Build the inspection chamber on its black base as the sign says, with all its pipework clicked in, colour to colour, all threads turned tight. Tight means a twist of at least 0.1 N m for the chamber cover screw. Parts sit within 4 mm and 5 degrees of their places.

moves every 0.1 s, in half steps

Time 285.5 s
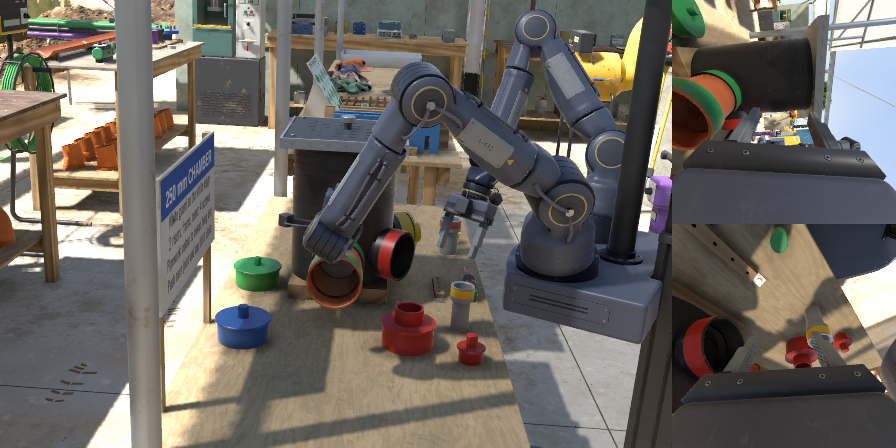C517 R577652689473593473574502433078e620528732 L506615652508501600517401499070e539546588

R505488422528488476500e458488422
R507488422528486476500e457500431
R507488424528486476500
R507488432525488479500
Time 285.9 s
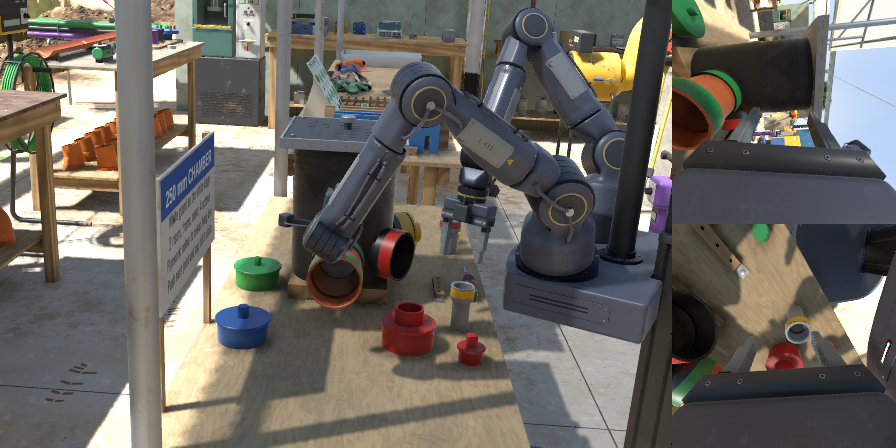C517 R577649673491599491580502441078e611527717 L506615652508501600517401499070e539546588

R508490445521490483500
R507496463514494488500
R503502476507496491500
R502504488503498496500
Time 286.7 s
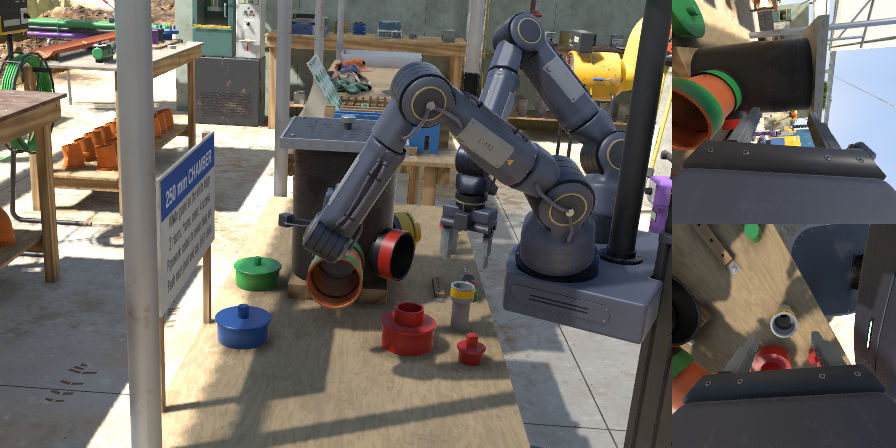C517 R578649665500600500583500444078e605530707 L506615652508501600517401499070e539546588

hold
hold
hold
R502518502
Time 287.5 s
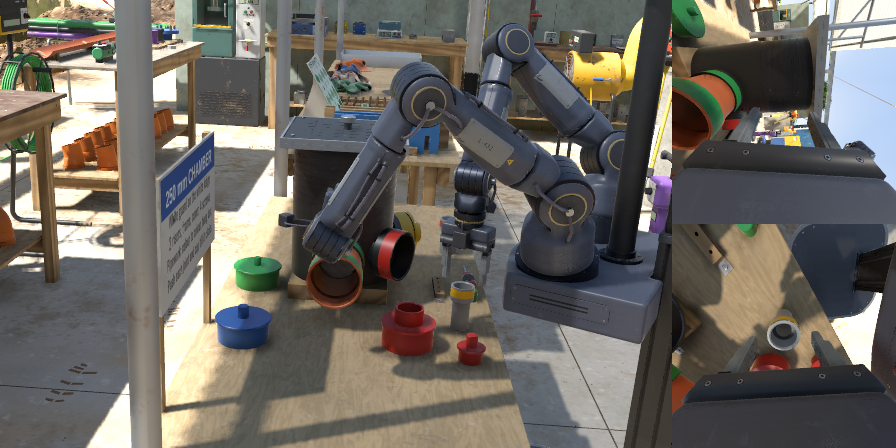C517 R579662666500600500583500444078e598535703 L506615652508501600517401499070e539546588

R502566500
R502552500
R502536500e484522473
R502518500
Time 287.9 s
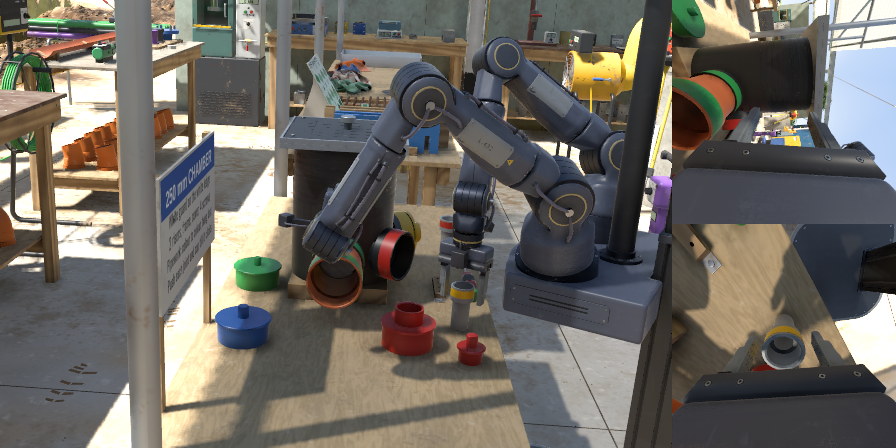C517 R579672666500600500583500444078e592542697 L506615652508501600517401499070e539546588

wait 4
R502498500500500500460
R502498500500500500460
R502500500500500500460
hold
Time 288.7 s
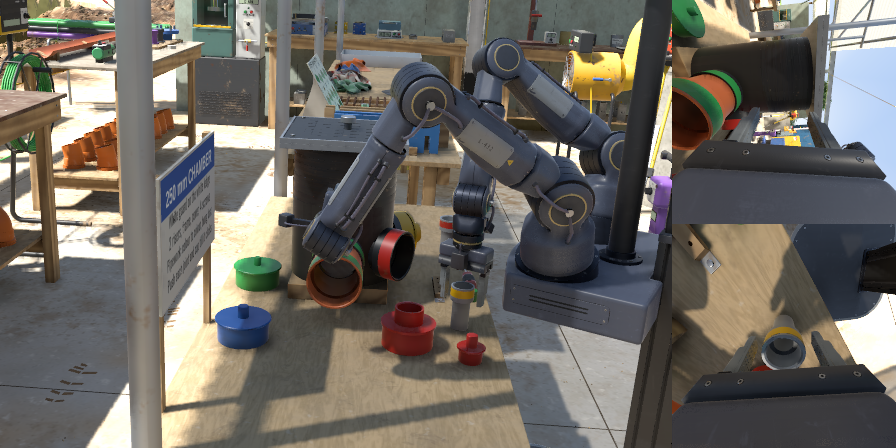C517 R579672666500600500583500444074e592542696 L506615652508501600517401499070e539546588

R502500500500500500460
R502498502500500502460
R502498502500500502490
R502498500500500500490
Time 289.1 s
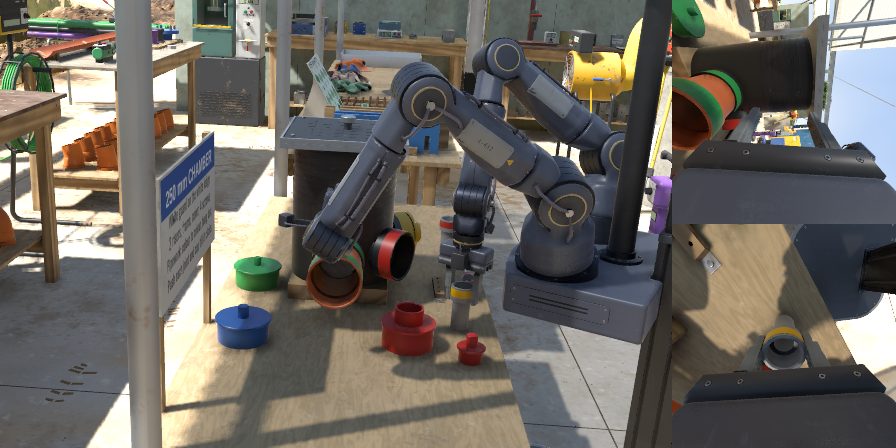C517 R579672666500600500583500444051e592542696 L506615652508501600517401499070e539546588

R502498500500500500490
hold
hold
hold
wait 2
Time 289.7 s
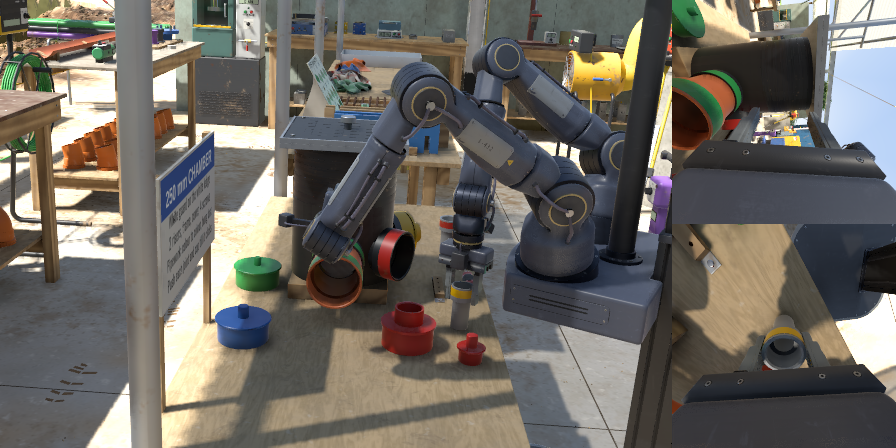C517 R579672666500600500583500444051e592542696 L506615652508501600517401499070e539546588

R502482500
R502464500
R503454506498502502500
R504458515494504503500
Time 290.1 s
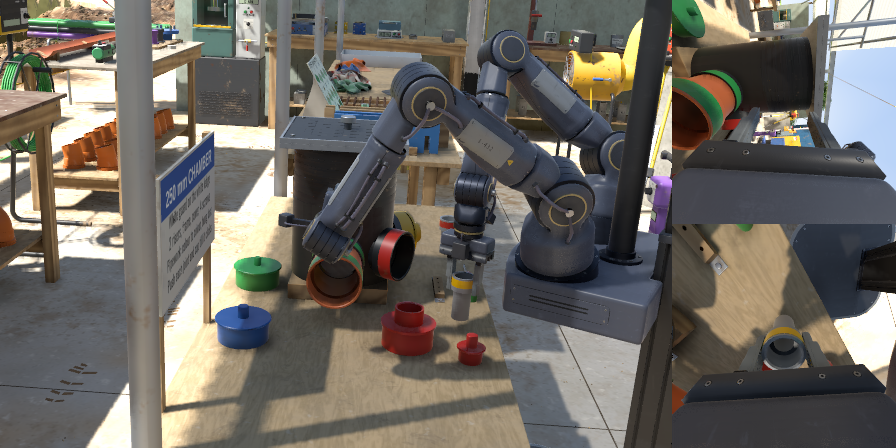C517 R579665667499600499583500444051e595538700 L506615652508501600517401499070e539546588

R505474533486508510500
R505490549480510515500
R509498566471514520500
R509500578467518522500
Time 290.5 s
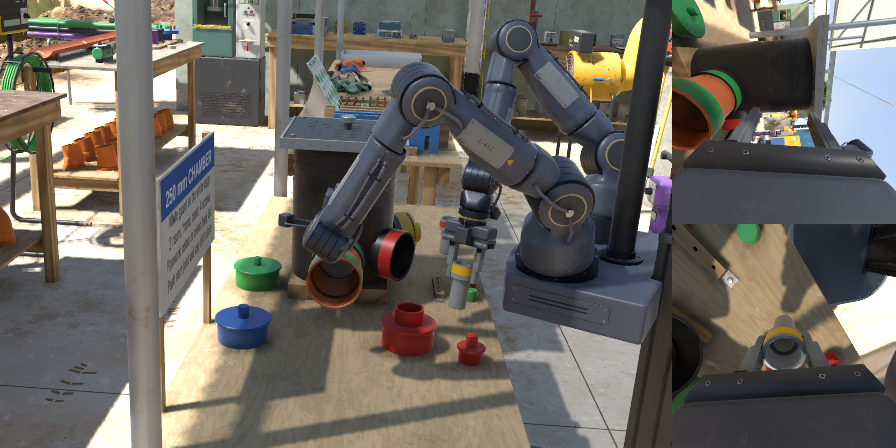C517 R580663677487598483578500437051e602533709 L506615652508501600517401499070e539546588

R512498585464520523500e520488527
R512496587464520525500e513504552
R508494588464520527500e517522595
R506494588464520527500e529536623
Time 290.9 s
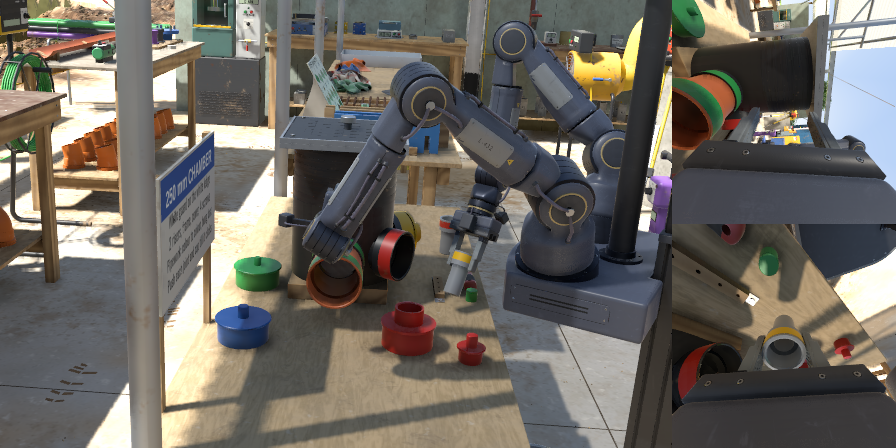C517 R581662695467587463568495427051e606533721 L506615652508501600517401499070e539546588

R507494592464520529500e540546631
R505492594464520529500e548552620
R504490604461522533500e551560614
R502488613457524534500
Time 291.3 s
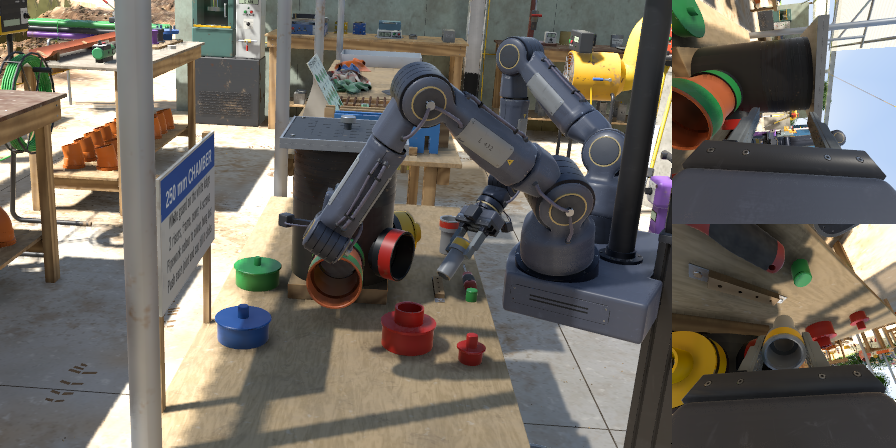C517 R582661716443565449558488420051e616543746 L506615652508501600517401499070e539546588

R501486621454526538500
R503484626454528538500
R503482624456528538500
R502482619458526539500
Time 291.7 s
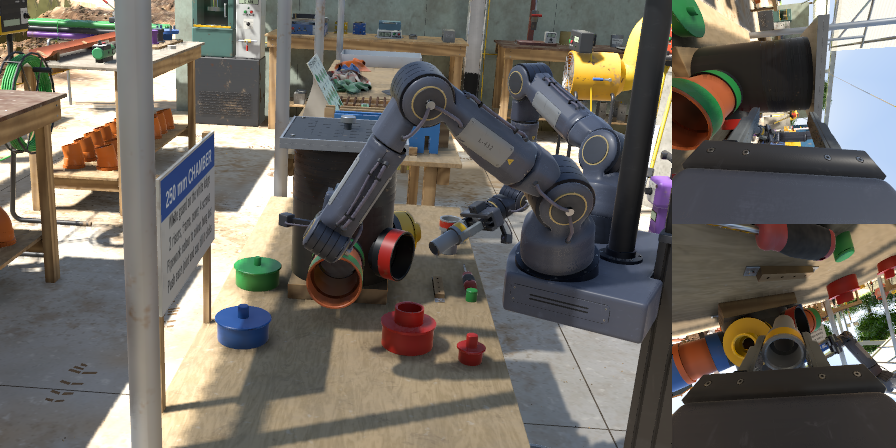C517 R582658742420529447547475415051e628560765 L506615653508501600517401499070e539546588

R501484605465522535500
R500488589470520530500e536576533
R493496562477516521500
R485506538484512514500
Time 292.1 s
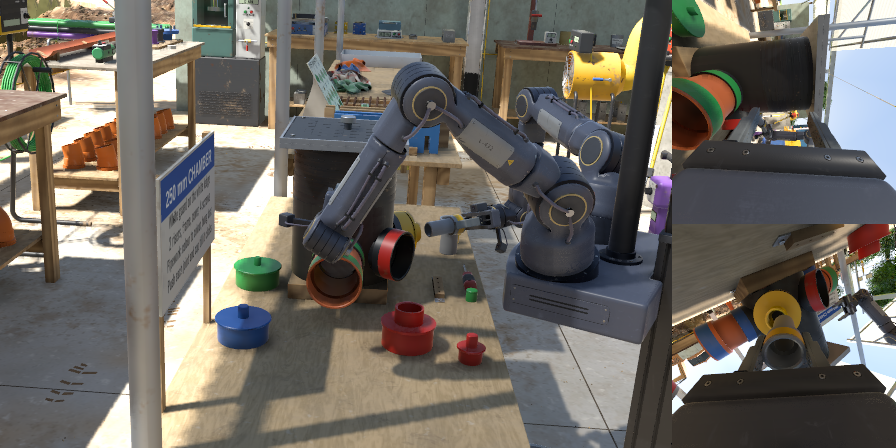C517 R582657758411504454542467416051e636576773 L506615653508501600517401499070e539546588

R478514513493506509500
R478520499
R485512494
R494504497500502500500
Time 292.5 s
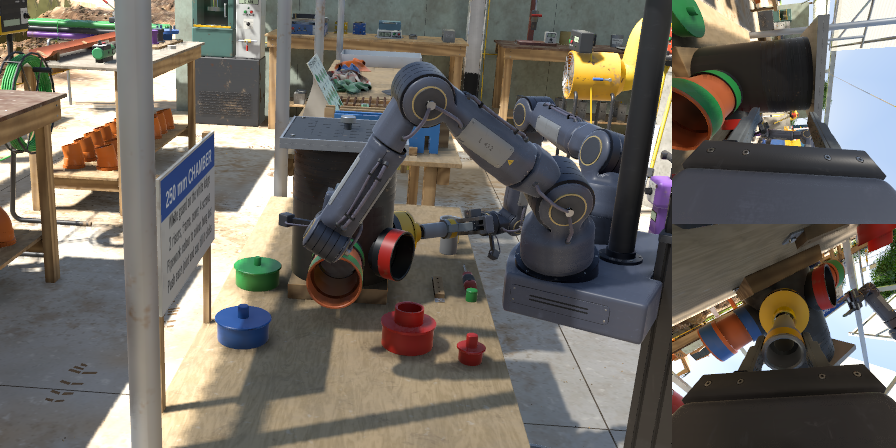C517 R578660759410500456542466416051e636582774 L506615653508501600517401499070e539546588

hold
hold
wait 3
R495496495
R487496490500498500500
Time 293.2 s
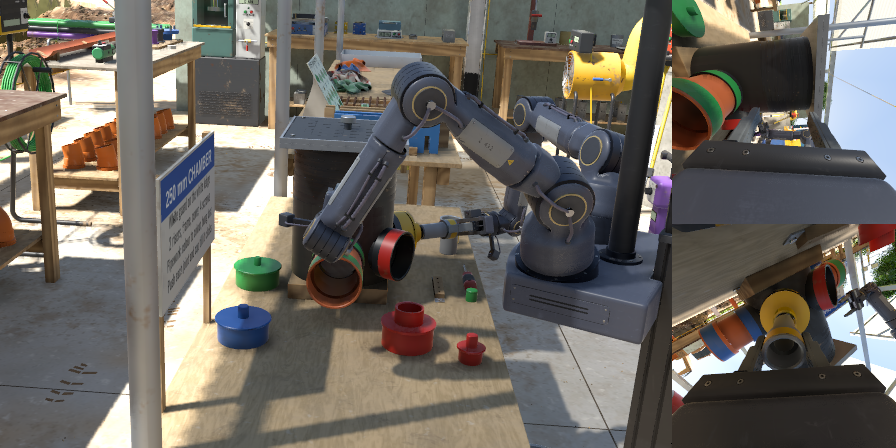C517 R578660758410500456541466415051e636582774 L506615653508501600517401499070e539546588

R484496488
R484496488
R485496490
R487498492
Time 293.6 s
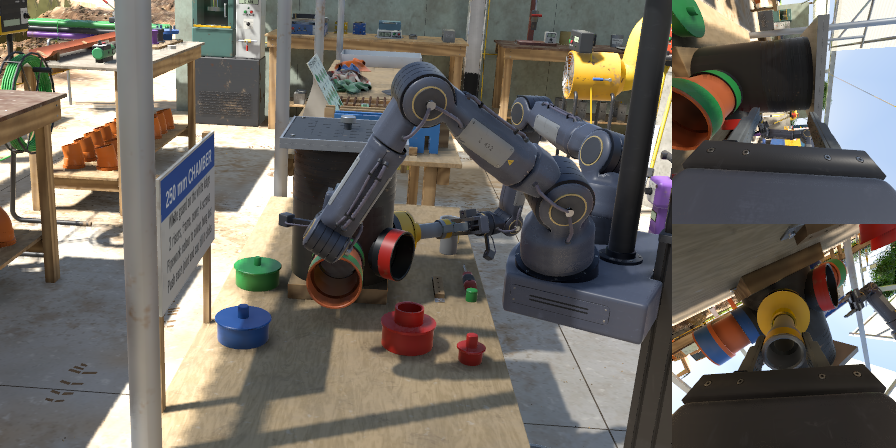C517 R575659756410500456542466416051e634582773 L506615653508501600517401499070e539546588

R493500495
hold
hold
hold
R489498492
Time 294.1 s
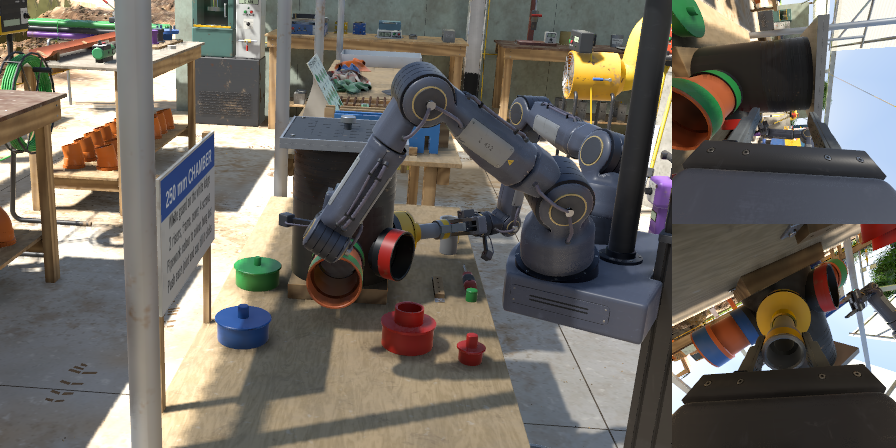C517 R573660756410500455542466416051e633582773 L506615653508501600517401499070e539546588

R474498486
R466496481
R468496481500500502500
R471494480
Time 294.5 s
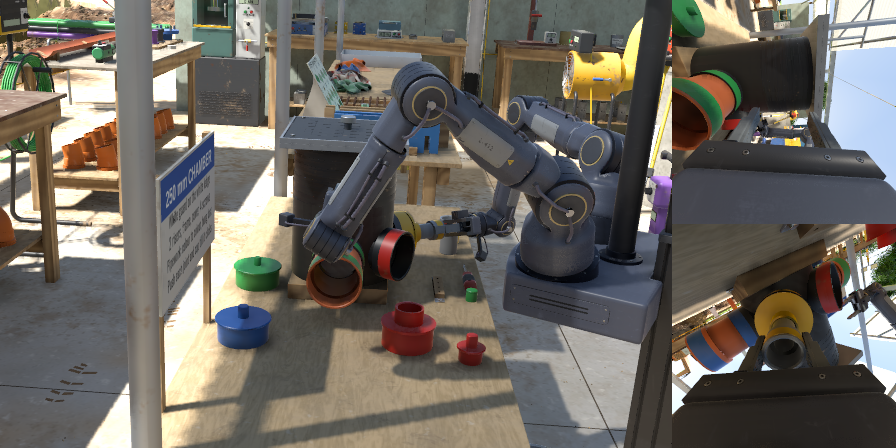C517 R569660754410500456542466416051e631582772 L506615653508501600517401499070e539546588

R465492477498498502500
R465492477
hold
hold
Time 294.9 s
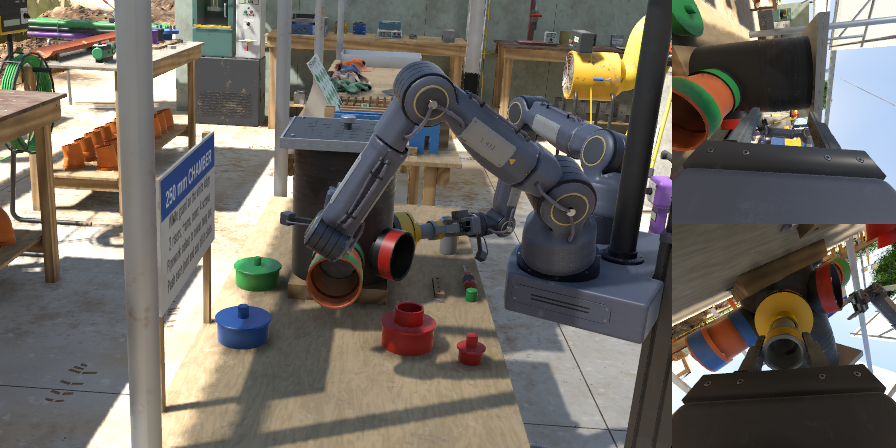C517 R569660754410500456541466416051e631582772 L507615653508501600517402500070e539546588

R478494485
R489496490
R499496496498500502500
R506498501
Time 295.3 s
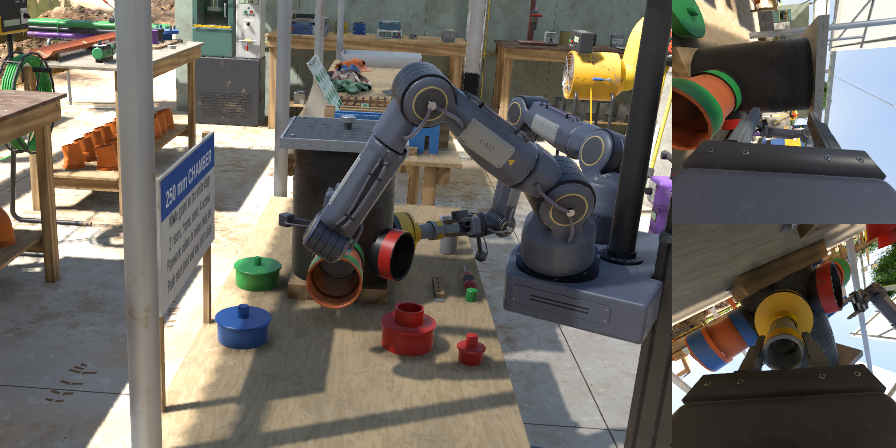C517 R569660754410500456541466416051e631582772 L506615652508501600517401499070e539546588

R506498501
hold
R504498499498498500500
hold
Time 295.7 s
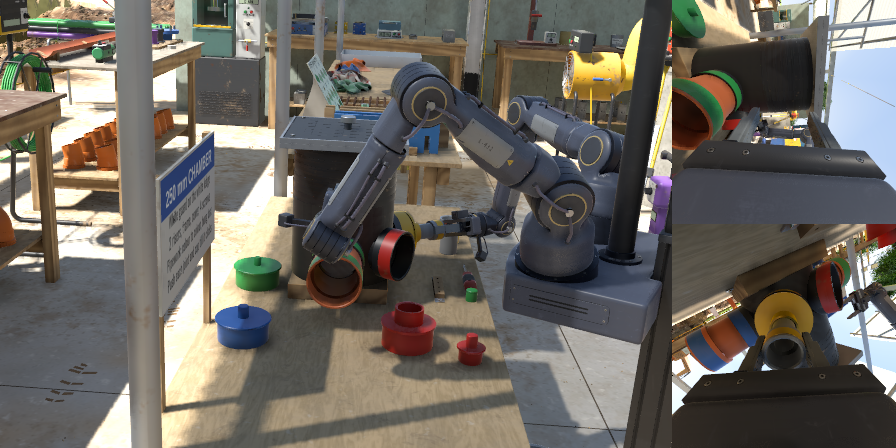C517 R569659754410500456541466416051e631582772 L506615652508501600517401499070e539546588

hold
R506498501498500500522
R508498501e496504499
Re496504499
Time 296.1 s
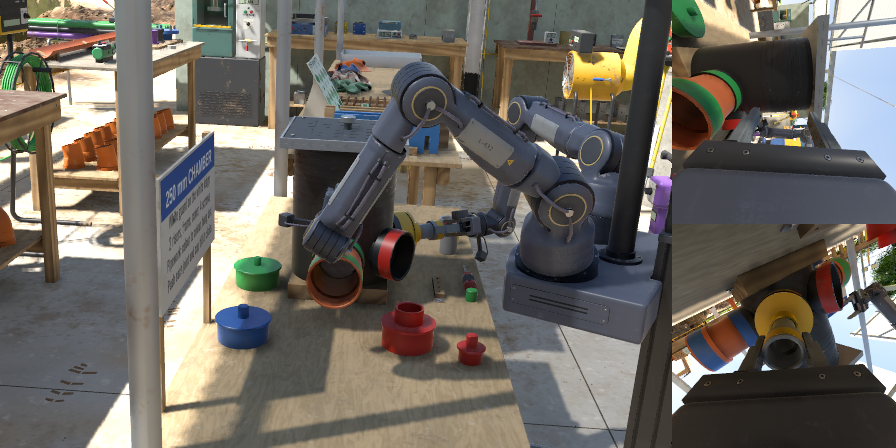C517 R569659754410500456541466416051e631582772 L506615653508501600517401499070e539546588

hold
hold
hold
hold
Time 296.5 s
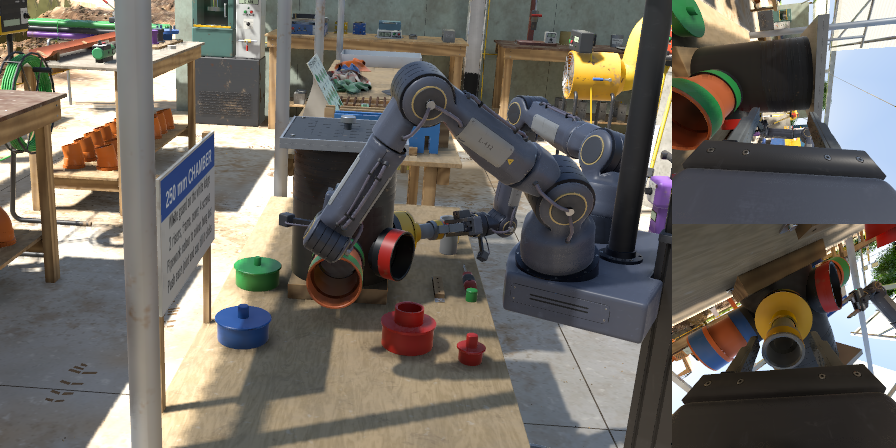C517 R570659754410500456541465416073e631582772 L506615653508501600517401499070e539546588

hold
hold
R517498506
R534498515
R551500525
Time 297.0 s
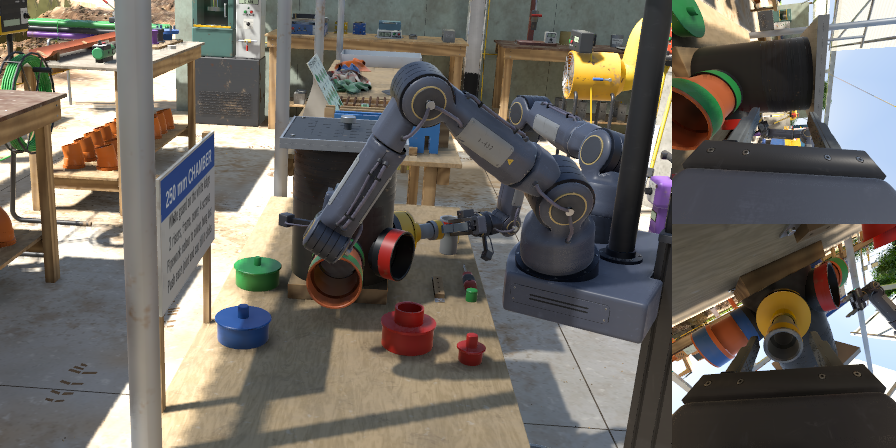C517 R574659756410500456541465416073e633582773 L506615653508501600517401499070e539546588

R559498528502498500500
R551492527505496497500
R537484523509494491500
R523476521515490482500
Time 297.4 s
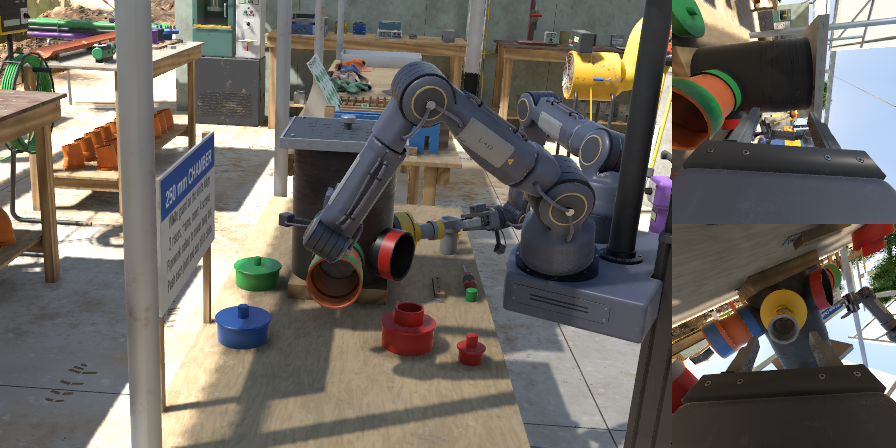C517 R583658762412506453542467416073e638579774 L506615653508501600517401499070e539546588

R515466520520486474500
R513456524527482467500e473400462
R514452530532480462500
R517456541536478459500
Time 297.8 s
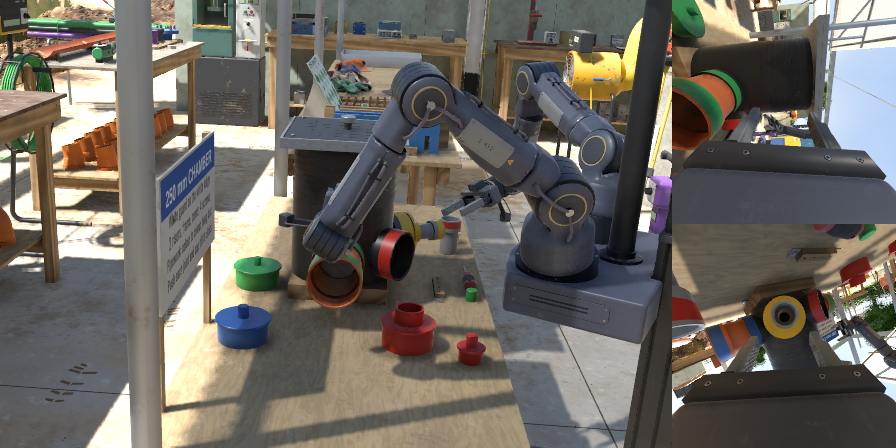C517 R586649767423536447546473415073e634560767 L506615653508501600517401499070e539546588

R519466551538478457500
R519484563542478457500
R518498573544480458500
R517512583544482458500
